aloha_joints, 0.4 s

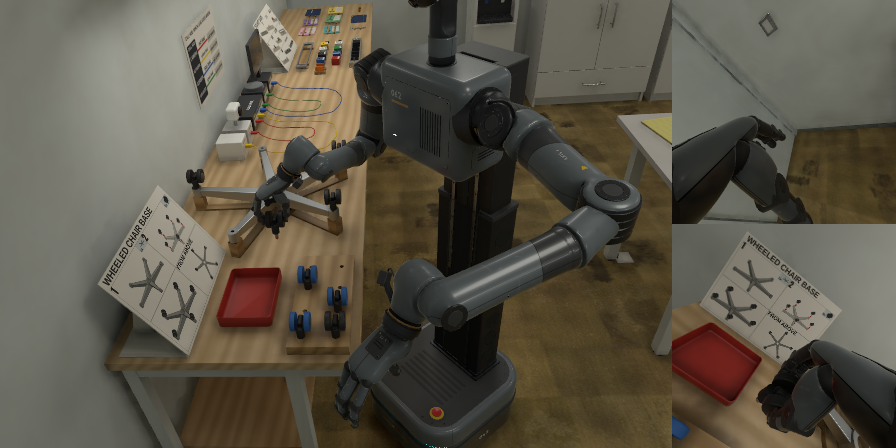R joints -17 24 -20 135 -15 -93 62, 410 -283 162, 1 3 -100, 76 -64 -2, 45, tips 16 16 124, 26 77 125, 6 77 125, -13 42 57. L joints 28 83 -31 91 -105 50 -164, 594 379 244, 0 0 -100, -100 0 0, 96, tips 17 13 122, 29 -106 123, 6 -107 125, -18 -107 121. Torso joints 788. Base. Camera 916 840 1032, -43 -68 -60, -80 59 -9
[0.489, 1.444, -0.545, 1.585, -1.824, 0.867, -2.856, 1.00, 0.017, 0.013, 0.122, 0.029, -0.106, 0.123, 0.006, -0.107, 0.125, -0.018, -0.107, 0.121, -0.294, 0.422, -0.342, 2.358, -0.258, -1.615, 1.083, 0.47, 0.016, 0.016, 0.124, 0.026, 0.077, 0.125, 0.006, 0.077, 0.125, -0.013, 0.042, 0.057, 0.788, 0.000, 0.000, 0.000]

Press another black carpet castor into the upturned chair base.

[0.489, 1.444, -0.545, 1.585, -1.823, 0.867, -2.857, 1.00, 0.017, 0.013, 0.122, 0.029, -0.106, 0.124, 0.006, -0.107, 0.125, -0.018, -0.107, 0.121, -0.232, 0.493, -0.082, 2.224, -0.036, -1.513, 0.938, 0.31, 0.020, 0.052, 0.113, 0.024, 0.058, 0.121, 0.006, 0.060, 0.119, -0.013, 0.042, 0.057, 0.787, 0.000, 0.000, 0.000]
